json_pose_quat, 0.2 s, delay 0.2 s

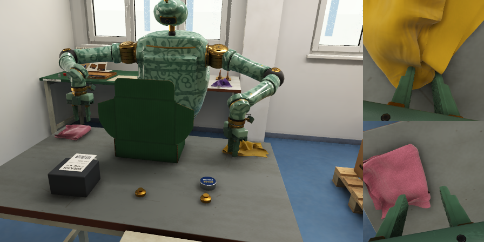R 420 -359 868, 0 0 -100, 0 100 0, 48. L 467 344 793, -3 -3 -100, 85 53 -4, 26. Base. Camera 1505 299 1296, -93 -16 -34, -18 98 2
{"right": {"position": [0.420, -0.359, 0.868], "rotation": [0.000, 0.000, -1.000, -0.001], "gripper": 0.048}, "left": {"position": [0.467, 0.344, 0.793], "rotation": [0.009, -0.487, -0.873, 0.020], "gripper": 0.026}, "base": [0.000, 0.000, 0.000]}

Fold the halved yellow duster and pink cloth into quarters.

{"left": {"position": [0.460, 0.340, 0.789], "rotation": [0.011, -0.487, -0.873, 0.020], "gripper": 0.016}}
